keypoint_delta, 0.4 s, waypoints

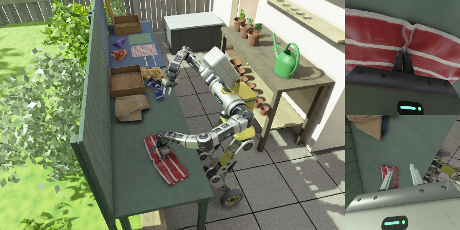R -68 1052 1415, -25 97 -7, 75 24 61, 40. L -99 1298 1039, -1 100 -1, -43 0 90, 4. Base. Camera 2112, -2 66 75, 100 3 0

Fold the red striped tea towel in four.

R499501500 L500497499501500504505500496 B500500500
